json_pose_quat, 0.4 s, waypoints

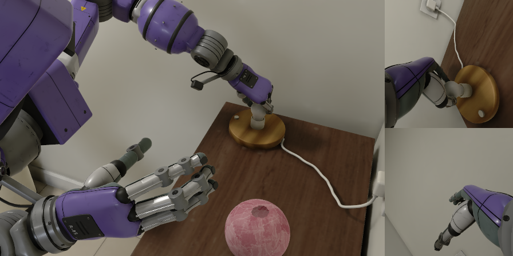R 464 15 402, 39 91 16, 82 -42 39, 96, tips 15 -12 123, 21 106 124, 4 106 125, -13 107 122. L 450 568 86, 12 50 -86, -97 23 0, 23, tips 14 -20 124, 14 -73 125, 6 -44 63, -10 -42 56. Camera 624 -293 730, -30 71 -64, 92 39 1
{"right": {"position": [0.464, 0.015, 0.402], "rotation": [0.280, -0.460, -0.459, -0.707], "gripper": 0.096, "thumb": [0.015, -0.012, 0.123], "index": [0.021, 0.106, 0.124], "middle": [0.004, 0.106, 0.125], "ring": [-0.013, 0.107, 0.122]}, "left": {"position": [0.450, 0.568, 0.086], "rotation": [0.210, -0.599, 0.755, 0.165], "gripper": 0.023, "thumb": [0.014, -0.020, 0.124], "index": [0.014, -0.073, 0.125], "middle": [0.006, -0.044, 0.063], "ring": [-0.010, -0.042, 0.056]}}

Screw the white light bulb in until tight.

{"right": {"position": [0.465, 0.016, 0.401]}, "left": {"position": [0.449, 0.569, 0.084], "rotation": [0.231, -0.495, 0.826, 0.137], "gripper": 0.008, "thumb": [0.018, -0.038, 0.121], "index": [0.017, -0.057, 0.122], "middle": [0.006, -0.045, 0.062], "ring": [-0.010, -0.043, 0.056]}}
